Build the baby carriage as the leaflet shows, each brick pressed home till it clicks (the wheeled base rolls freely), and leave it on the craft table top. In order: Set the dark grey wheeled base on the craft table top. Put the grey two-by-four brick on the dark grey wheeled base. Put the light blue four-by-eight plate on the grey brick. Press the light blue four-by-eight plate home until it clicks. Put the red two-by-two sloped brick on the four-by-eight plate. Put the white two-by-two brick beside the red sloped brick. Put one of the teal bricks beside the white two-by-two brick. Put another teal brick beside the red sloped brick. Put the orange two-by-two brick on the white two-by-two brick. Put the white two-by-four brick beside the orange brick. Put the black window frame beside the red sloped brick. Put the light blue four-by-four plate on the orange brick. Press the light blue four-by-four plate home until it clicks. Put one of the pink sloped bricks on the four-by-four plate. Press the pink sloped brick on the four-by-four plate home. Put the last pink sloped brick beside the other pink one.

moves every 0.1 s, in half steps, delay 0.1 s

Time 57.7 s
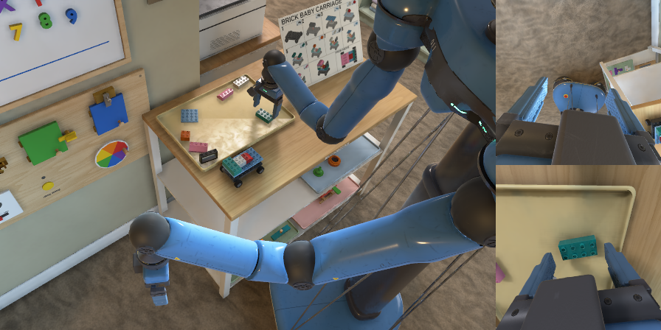C553 R540778528499600500577500436080e582725461 L468734342500600500485500599094e544700339

hold
R500520500
R500536500500498500500
R500534500
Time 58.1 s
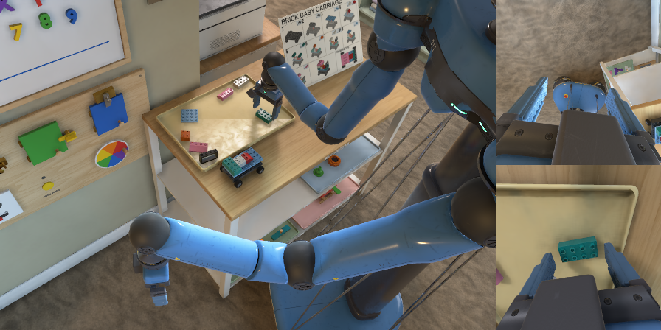C553 R540781528500600500577500436080e583725460 L468734342500600500485500599094e544700339

R500524500500500500460
R500512500500500500460
R500502500500500500460
hold
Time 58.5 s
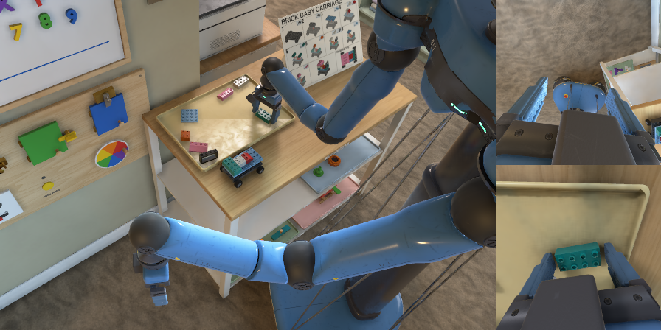C553 R540786528500600500577500437080e582725460 L468734342500600500485500599094e544700339

hold
R500500500500500500460
R500496496500500500490
R496480474500502500490
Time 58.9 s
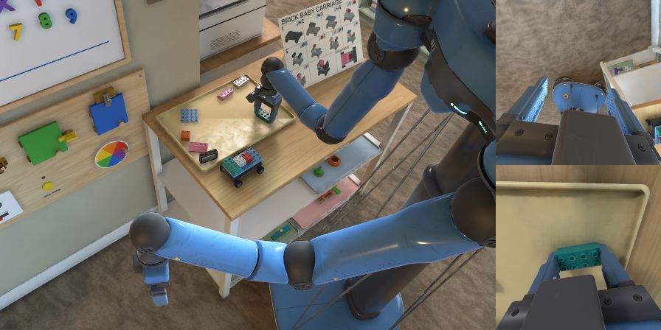C553 R540785528500600500577500437063e582725461 L468734342500600500485500599094e544700339

R489464449500506500490
R483458423500508500500
R481460403500508500500
R479464395498510500500
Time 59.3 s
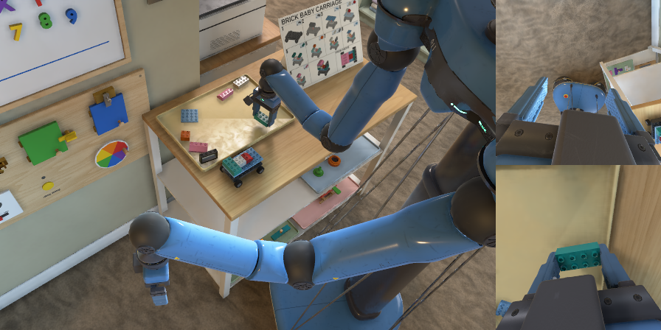C553 R537779518500600500575500434063e585726454 L468734342500600500485500599094e544700339

R478466393498510500500
R478466393498510500500
R478468393498510500500
R479470399498510500500
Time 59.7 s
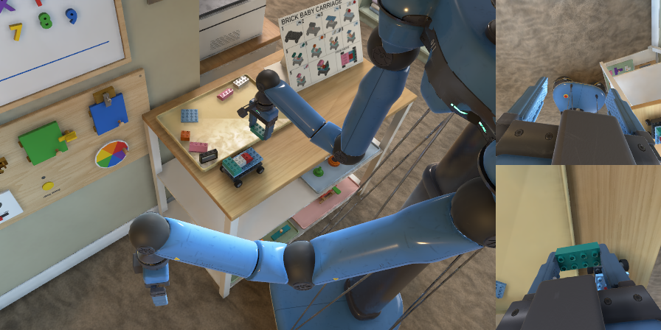C553 R532770491500600501569501428063e593727443 L468734342500600500485500599094e544700339

R482472409498510500500
R485478427498508500500
R489484447498506500500
R494492472
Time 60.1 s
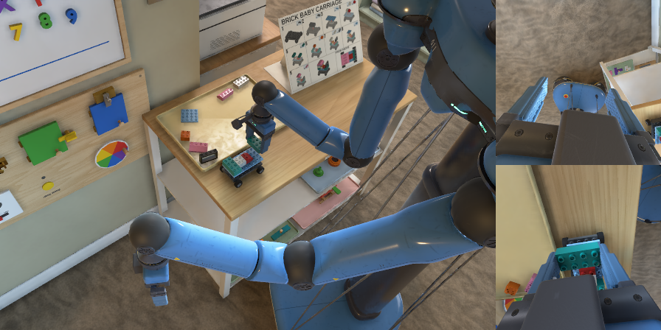C553 R529765473500600501564501423063e599727441 L468734342500600500485500599094e544700339

R497498492
hold
hold
R500512500
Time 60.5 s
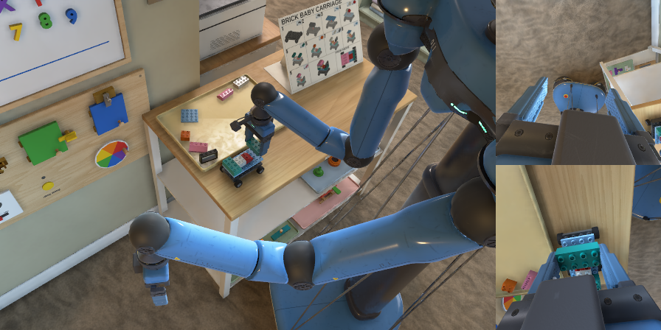C553 R528764471500600500563500423063e599727441 L468734342500600500485500599094e544700339

R500524500
R500528498
R498526498
R498518498
